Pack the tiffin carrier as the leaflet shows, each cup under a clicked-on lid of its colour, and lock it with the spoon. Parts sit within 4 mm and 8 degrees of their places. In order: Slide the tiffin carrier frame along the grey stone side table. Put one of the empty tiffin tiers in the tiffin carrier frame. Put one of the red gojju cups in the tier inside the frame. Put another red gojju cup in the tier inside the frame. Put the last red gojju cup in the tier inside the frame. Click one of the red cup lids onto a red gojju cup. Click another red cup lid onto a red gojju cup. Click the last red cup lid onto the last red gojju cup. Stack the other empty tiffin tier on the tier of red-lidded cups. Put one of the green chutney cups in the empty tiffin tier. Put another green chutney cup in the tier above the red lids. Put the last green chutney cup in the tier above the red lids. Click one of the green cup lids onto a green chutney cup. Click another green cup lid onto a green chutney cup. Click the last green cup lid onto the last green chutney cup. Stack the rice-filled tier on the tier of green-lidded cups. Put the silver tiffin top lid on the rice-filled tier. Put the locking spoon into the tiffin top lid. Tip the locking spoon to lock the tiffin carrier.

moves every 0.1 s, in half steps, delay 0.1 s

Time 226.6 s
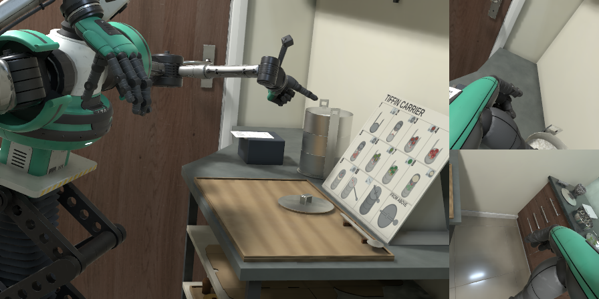C513 R458556557500600500589500454096t515488623i521606624m504606625r487607622l472604602e376559536 L560584775580545539548490413069t515512623i516399625m506456575r490460566l479461560e463573776

hold
L500498500
hold
hold
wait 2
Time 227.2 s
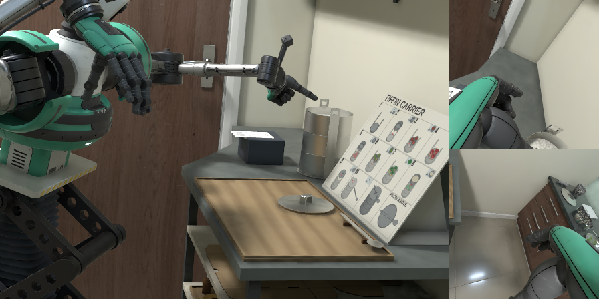C513 R458556557500600500589500455096t515488623i521606624m504606625r487607622l472604602e376559535 L560584775580545539548490413069t515512623i516399625m506456575r490460566l479461560e463571776

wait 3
L497492474502508508500t500494501i499501500e505506497
L496484447504518516500t500488501i499506500e510512494
L498484430505524520500t500484501i499510500e520520487
L499492425506526524500t500487500
